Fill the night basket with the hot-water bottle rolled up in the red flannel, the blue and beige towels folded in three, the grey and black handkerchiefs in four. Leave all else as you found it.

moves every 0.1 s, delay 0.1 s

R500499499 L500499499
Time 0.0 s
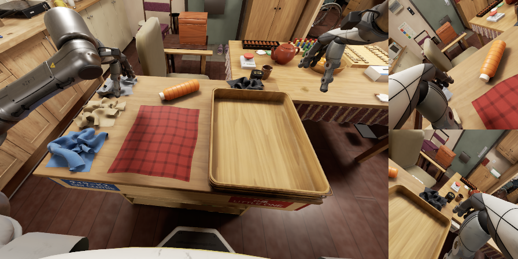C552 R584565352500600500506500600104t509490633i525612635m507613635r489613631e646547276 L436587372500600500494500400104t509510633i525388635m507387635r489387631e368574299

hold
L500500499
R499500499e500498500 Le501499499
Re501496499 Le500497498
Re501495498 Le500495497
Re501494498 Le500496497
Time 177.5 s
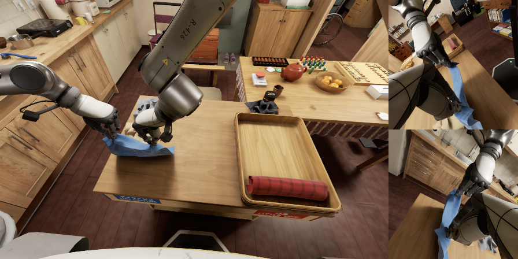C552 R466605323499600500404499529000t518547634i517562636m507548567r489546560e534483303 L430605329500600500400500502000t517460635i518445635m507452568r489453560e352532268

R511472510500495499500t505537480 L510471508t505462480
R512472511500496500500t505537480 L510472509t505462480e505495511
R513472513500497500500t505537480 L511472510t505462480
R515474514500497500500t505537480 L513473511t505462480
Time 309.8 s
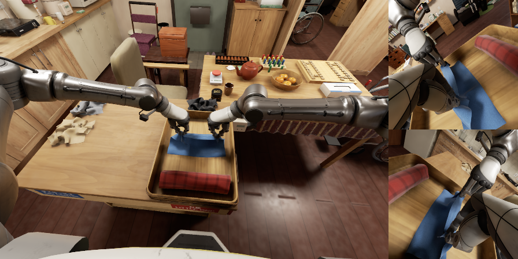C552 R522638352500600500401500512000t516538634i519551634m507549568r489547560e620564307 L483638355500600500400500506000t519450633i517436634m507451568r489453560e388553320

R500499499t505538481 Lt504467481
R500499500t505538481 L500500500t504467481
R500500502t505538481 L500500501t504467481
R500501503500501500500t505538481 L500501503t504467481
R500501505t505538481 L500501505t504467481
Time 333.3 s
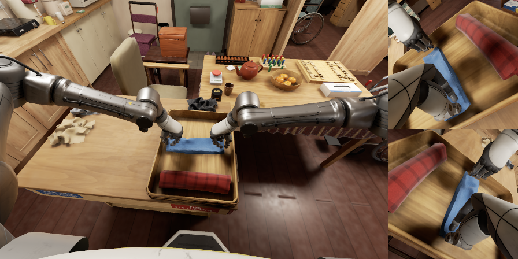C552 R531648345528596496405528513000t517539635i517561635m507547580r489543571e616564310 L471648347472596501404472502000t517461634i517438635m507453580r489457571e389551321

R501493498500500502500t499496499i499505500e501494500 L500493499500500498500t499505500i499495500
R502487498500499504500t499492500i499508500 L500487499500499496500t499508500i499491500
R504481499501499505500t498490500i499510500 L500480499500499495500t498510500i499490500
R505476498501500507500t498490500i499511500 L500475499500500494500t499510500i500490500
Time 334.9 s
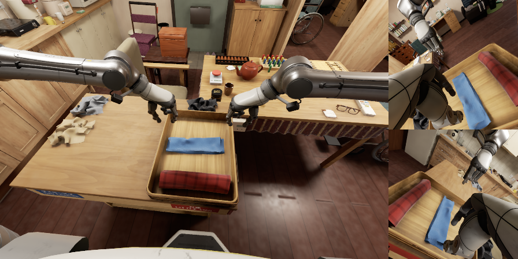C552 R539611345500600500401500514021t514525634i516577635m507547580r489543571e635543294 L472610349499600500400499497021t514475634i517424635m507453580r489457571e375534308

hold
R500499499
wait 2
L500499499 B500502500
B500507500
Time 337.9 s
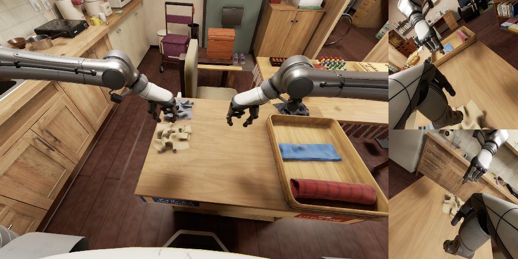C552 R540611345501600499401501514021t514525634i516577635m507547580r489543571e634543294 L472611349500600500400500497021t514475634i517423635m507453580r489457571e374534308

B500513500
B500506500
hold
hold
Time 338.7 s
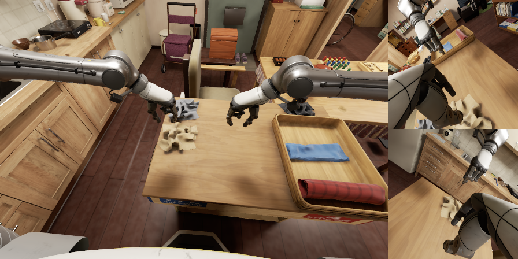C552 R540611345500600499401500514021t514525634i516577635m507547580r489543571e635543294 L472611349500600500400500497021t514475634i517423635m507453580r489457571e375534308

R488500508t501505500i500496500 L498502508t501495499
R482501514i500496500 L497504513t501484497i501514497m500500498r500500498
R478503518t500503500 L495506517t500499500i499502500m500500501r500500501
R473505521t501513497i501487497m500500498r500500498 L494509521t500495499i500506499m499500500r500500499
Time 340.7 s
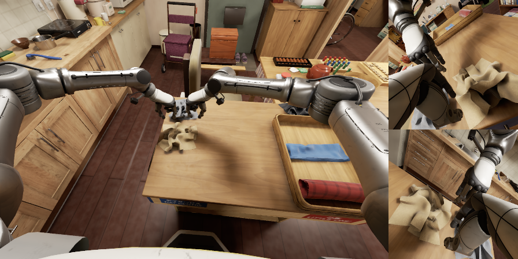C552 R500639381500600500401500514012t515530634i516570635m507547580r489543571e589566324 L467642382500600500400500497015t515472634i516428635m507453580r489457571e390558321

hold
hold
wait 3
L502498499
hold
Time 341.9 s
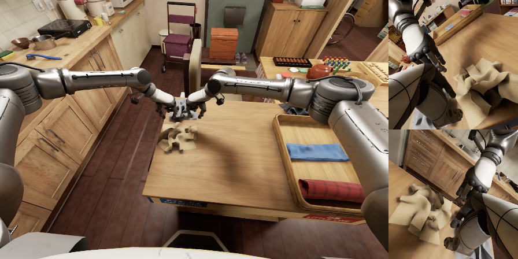C552 R500640381500600500401500513012t515530634i516570635m507547580r489543571e588568324 L467642382500600500400500497015t515472634i516428635m507453580r489457571e390559321

R494509496501494501500 L500508498500500499500
R494512496501494501500 L500511499
R494514496500494501500 L500513499500500499500
R495515496500495501500 L500513499e506510502
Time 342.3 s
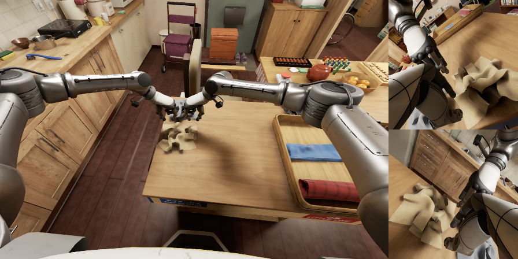C552 R497645380498600500400498504012t515530634i516570635m507547580r489543571e584572324 L467647382502600500400502497015t515472634i516428635m507453580r489457571e391563321

R496516497500496501500 L501514499e507509502
R497515498 L501513499501500500500e507511502
R499515498 L501512499e506511501
R500513498 L500510499e506510502
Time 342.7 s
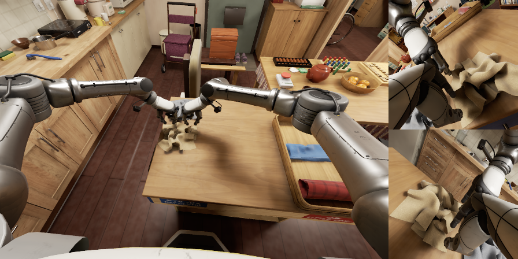C552 R495652379497600500400497499012t515530634i516570635m507547580r489543571e581578323 L467654382503600500400503497015t515472634i516428635m507453580r489457571e392567321

R500510499 L501508498
R500507499 L501505498
R501504498 L501503499
R501502498 L501501499
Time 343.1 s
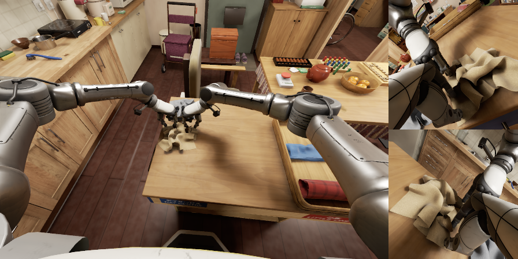C552 R495657379497600500400497499012t515530634i516570635m507547580r489543571e580580323 L467657382503600500400503497015t515472634i516428635m507453580r489457571e393568321

hold
hold
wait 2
Rt500502500i500498500 Lt500498500i500501500
Rt501505500i500495500 L501501499t501495500i500504500
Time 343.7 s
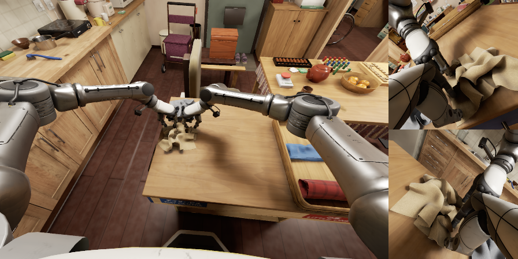C552 R495657380498600500400498499012t515531634i517570635m507547580r489543571e579580323 L467657382502600500400502497015t515471634i516428635m507453580r489457571e393568322

hold
Rt501505500i501495500 Lt501495500i500504500
R500502499t501504500i501495500 L501502499t501496500i501504500
Rt501504500i501495500 Lt501496500i501504500
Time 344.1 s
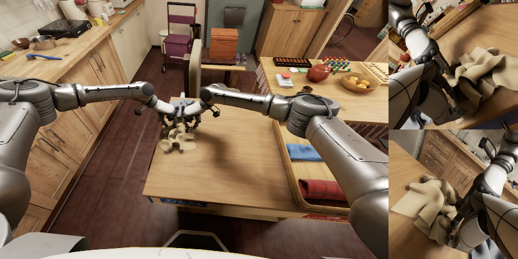C552 R495657380498600500400498499004t516536634i517564636m507547580r489543571e579580323 L467657383502600500400502497008t516467634i517433635m507453580r489457571e393568322

Rt501505500i500495500 Lt501495500i501504500
Rt501505500i500494500 Lt501495500i500504500
Rt501505500i501494500 Lt501494500i500504500
Rt501505500i501493499 Lt501494500i500504500
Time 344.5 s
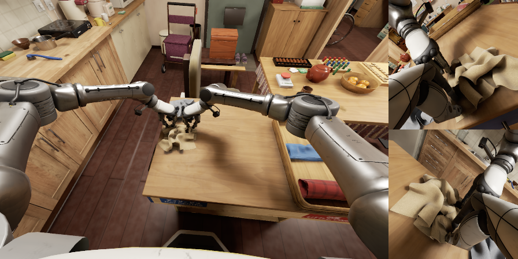C552 R495657380498600500400498499000t517540635i518559636m507547580r489543571e579580324 L467657383502600500400502497002t516464635i517438635m507453580r489457571e394568322

R501503498t501506500i501493498 Lt501494499i500505500
Rt501509497i501490497 Lt501493499i500505500
Rt503524490i504477490m500500497r500500497 L500502499t501493499i501506499
R501503498t505537482i508464480 Lt500498500i501507499
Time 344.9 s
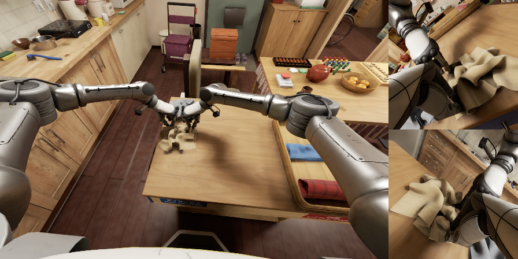C552 R495657380498600500400498499000t517541635i518555636m507547579r489544571e579580324 L467657383502600500400502497000t517461635i517440636m507453580r489457571e393569322

R500502498t505541479i508462477m500500496r500500497 L500502499t501492497i501509497
Rt505540479m500500497r500500497 Lt502477491i504523490m500500498r500500497
Rt505540479m500500497r500500497 Lt504464483i507535481m500500496
Rt505540479m500500497r500500497 Lt505461480i508537478r500500497
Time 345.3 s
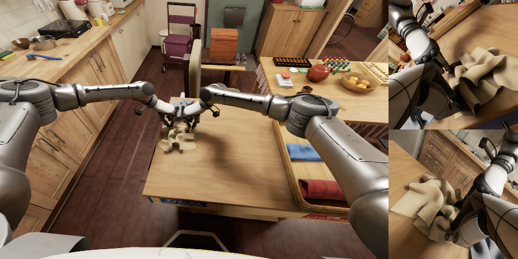C552 R494657380498600500400498499000t517541635i518555636m507547575r489544566e579580324 L467657383502600500400502497000t517459634i519444636m507453578r489457569e393568322

Rt505540480m500500497r500501497 L500502498t505462480m500500497r500500497
R501502499t505540480m500500497r500501497 Lt505462480m500500497r500500497
Rt505540480m500500497r500501497 Lt505462480m500500497r500500497
Rt505540480m500500497 Lt505462480m500500497r500499497
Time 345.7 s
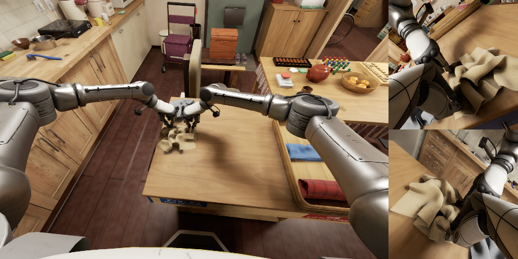C552 R495657380498600500400498499000t517541635i518555636m507547571r489545562e579580324 L467657383502600500400502497000t517459634i518444636m507453574r489457565e393568322

Rt505540480m500501497r500501498 Lt505462480m500500497r500499497
Rt505540480 Lt505462480m500500497r500499497
Rt505540480r500502499 Lt505462480m500500497
Rt505540480 Lt505462480m500499498r500499498
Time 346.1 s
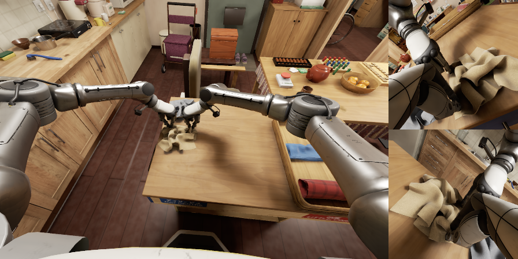C552 R495657380498600500400498499000t517542635i518555636m507548568r489546560e579580324 L467657383502600500400502497000t517459634i518444636m507453570r489455562e393568322

R501501498t505540480 Lt505462480m500499498
Rt505540480 Lt505462480m500499499r500498499
Rt505540480 Lt505462480
R500502499t505540479 Lt505462480
Rt505540479 Lt505462480
Rt505540479 Lt505462480
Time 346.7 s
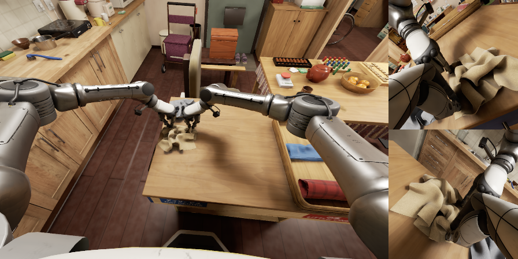C552 R494657380498600500400498499000t517542635i518556636m507548568r489547560e579580323 L467657383502600500400502497000t517459634i518444636m507452568r489453560e393568322

Rt505540479 Lt505462480
Rt505540479 Lt505462480
Rt505540479 Lt505462480
Rt505540479 Lt505462480
Rt505540479 Lt505462480
Rt505540479 Lt505462480
Rt505540479 Lt505462480
Rt505540479 Lt505462480
R501499498t505540479 L500500498t505462480
R501497497500500499500t505540479 L500497497t505462480
R501493497500501499500t505540479 L500494496500500501500t505462480
R501488496t505540479 L501490495t505462480
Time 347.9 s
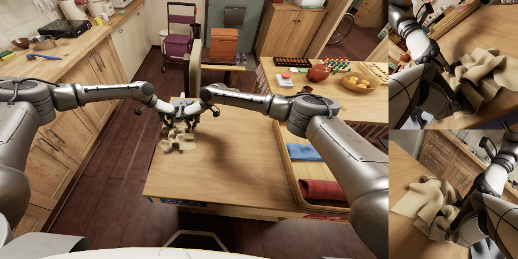C552 R495656379499600500400499499000t517542635i518556636m507548568r489547560e580579323 L467656382502600500400502497000t517459634i518444636m507452568r489453560e392567321

R502485495501502499500t505540479 L501486495500500501500t505462480
R503484495500502499500t505540479 L501484494499500501500t505462480
R504485495500502499500t505540479 L501485494t505462480
R506486494500503500500t505540479 L501486494t505462480
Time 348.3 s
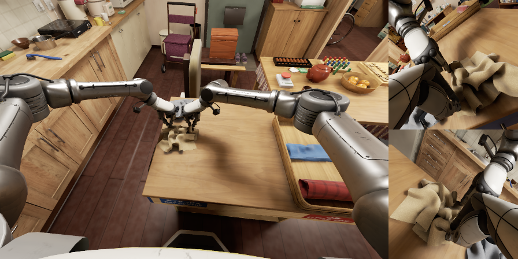C552 R495650378500600500400500502000t517542635i518556636m507548568r489547560e584575324 L467651380501600499400501497000t517458634i518444636m507452568r489453560e390563321

R507487494500503500500t505540479 L501487495t505462480
R508488494500503500500t505540479 L502488495t505462480
R508490495500503500500t505540479 L502490495t505462480e500492501
R507492496t505540479e506494499 L501492495t505462480e500493501
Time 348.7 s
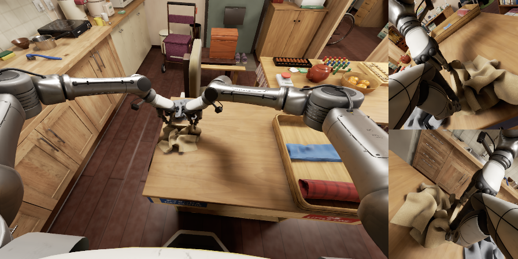C552 R498645376500600500400500507000t517542635i518556636m507548568r489547560e590571323 L467645378501600499400501497000t517459634i518444636m507452568r489453560e389559320

R505494497499502500500t505540479e502495500 L501493497t505462480
R504496497t505540479e502498499 L500495498t505462480
Rt505540479e501501499 L500498498t505462480
Rt505540479 Lt505462480
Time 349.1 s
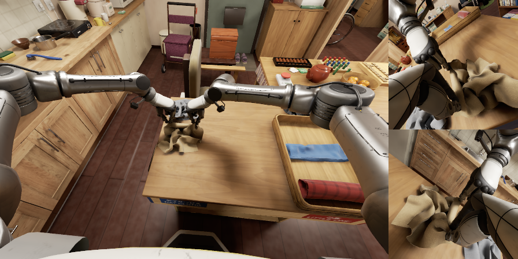C552 R500643375500600500400500509000t517542635i518556636m507548568r489547560e592570322 L467643377501600499400501497000t517459634i518444636m507452568r489453560e388558320

R502499499t505539479 Lt505462480
Rt505539479 Lt505462480
Rt505540479 Lt505462480
Rt505540480 Lt505462480
Rt505539479 L500499499t505462480
R502495497t505539479 L500494497t505462480
R502489495501501500500t505539479 L500489495501499501500t505462480
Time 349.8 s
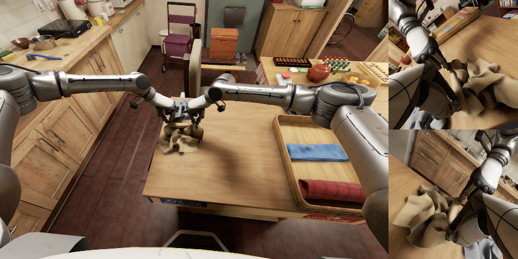C552 R500643375500600500400500509000t517542635i518556636m507548568r489547560e592569322 L468643377501600499400501497000t517459634i518444636m507452568r489453560e388557320

R501483494t505539479 L501483493t505462480
R502479492500501500500t505539480 L501478492t505462480
R502474490500501500500t505539480 L502474490t505462480
R502471488500501500500t505539480 L503471488500500501500t505462480
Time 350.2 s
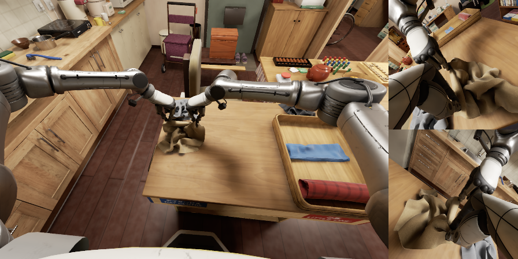C552 R500635372500600500401500511000t517542635i518556636m507548568r489547560e596564322 L468636374500600500400500497000t517459634i518444636m507452568r489453560e385551318

R503469486500502500500t505539479e510480498 L503468487t505462480e497479496
R504469486t505539479 L504468486t505462480
R504470485t505539480 L505469485t505462480
R504471485t505539480 L505471484t505462480
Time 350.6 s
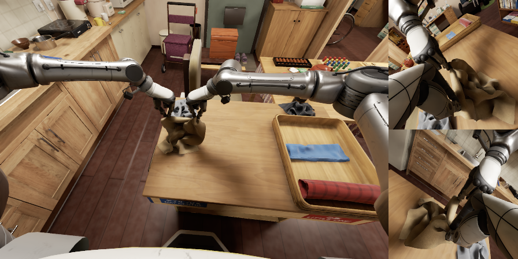C552 R501623367500600501401500513000t517542635i518556636m507548568r489547560e601556320 L469623369500600500400500497000t517459634i518444635m507452568r489453560e382543316

R504471484t505539480 L505471484t505462480
R505471484t505539479 L506471484t505462480
R507472483t505539479 L507471483t505462480e499482496
R508473482t505539480e510481494 L507472482500501500500t505462480
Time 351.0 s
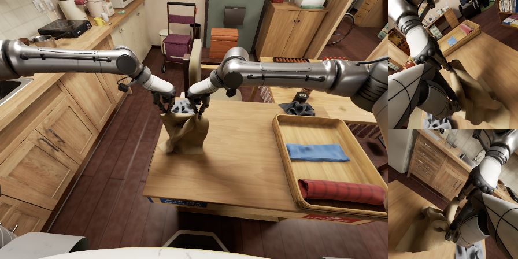C552 R503610361500600501401500513000t517542635i518556636m507548568r489547560e607549318 L472610362500600500400500496000t517459634i518444635m507452568r489453560e379535312

R508473481t505539480 L509473481t505462480
R509473481t505539480 L509473481t505462480
R509474481t505539479 L509474481t505462480
R509475480t505539479 L509475480t505462480
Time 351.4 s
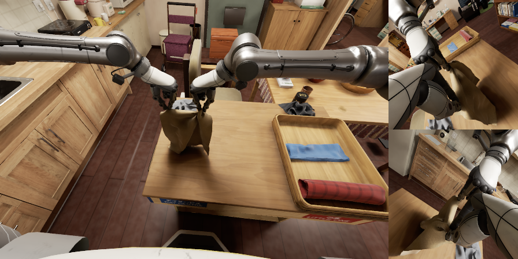C552 R507599353500600501401500513000t517542635i518556636m507548568r489547560e612541314 L475599355500600501400500497000t517459634i518444635m507452568r489453560e378528310

R509476479t505539480 L509476480500501500500t505462480
R509475479t505539480 L509476479t505462480
R510476478499501500500t505539480 L510476479499501500500t505462480
R510478478t505539479 L510478479499501500500t505462480
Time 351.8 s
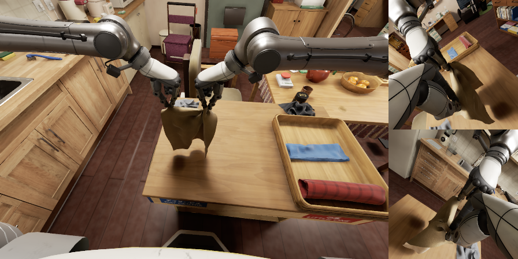C552 R511588345500600501401500513000t517542635i518556636m507548568r489547560e618534309 L479588347499600501400499498000t517459634i518444635m507452568r489453560e378523308

R510479478t505539479 L510479479t505462480
R510481479t505539480 L509481480500501500500t505462480e504487498
R509484481500501500500t505539480 L508484482t505462480
R507487484t505539480e507488490 L507487484t505462480
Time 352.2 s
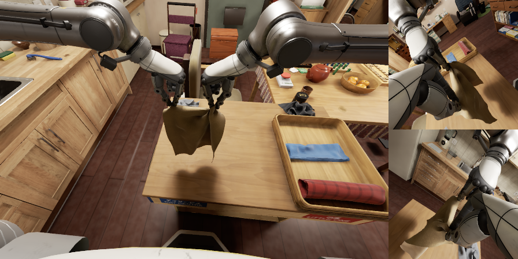C552 R515580336499600501401499514000t517542635i518556636m507548568r489547560e624529303 L483579338500600501400500500000t517459634i518444636m507452568r489453560e378517306

R505490488499501499500t505539479e504489493 L505491488499501500500t505462480
R503493491t505539479e503495496 L504494492t505462480
R501497495t505539480 L502497496t505462480
R501499498500500500500t505539480 Lt505462480
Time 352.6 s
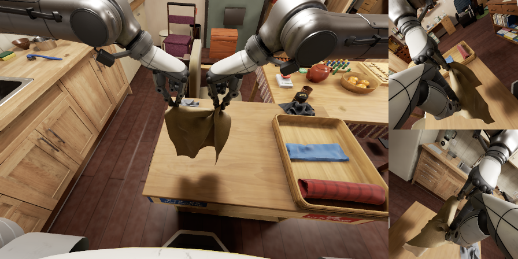C552 R517576332500600500401500515000t517542635i518556636m507548568r489547560e625526301 L485576334499600500400499501000t517459634i518444635m507452568r489453560e379515306

Rt505539480 Lt505462480
Rt505539479 Lt505462480
Rt505539479 Lt505462480
Rt505539480 Lt505462480
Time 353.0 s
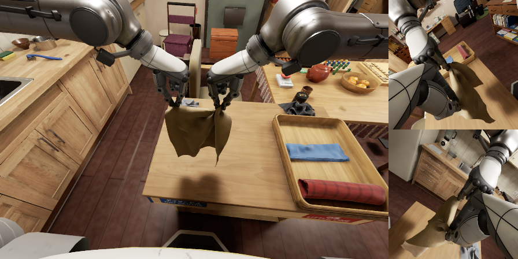C552 R517576331500600500401500515000t517542635i518556636m507548568r489547560e625526301 L485576334500600500400500501000t517459634i518444636m507452568r489453560e379515306

Rt505539480 L500499499t505462480
Rt505539480 Lt505462480
Rt505539479 Lt505462480
Rt505539479 Lt505462480
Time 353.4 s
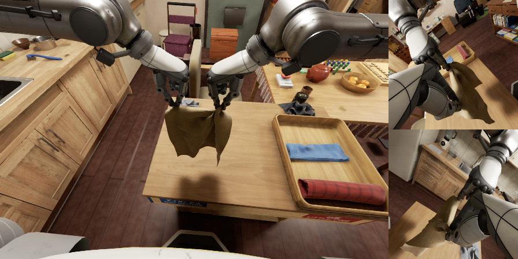C552 R517576331500600500401500515000t517542635i518556636m507548568r489547560e625526301 L485576334500600500400500501000t517459634i518444636m507452568r489453560e379515306

Rt505539480 Lt505462480
Rt505539480 Lt505462480
Rt505539480 Lt505462480
Rt505539479 L499500498t505462480
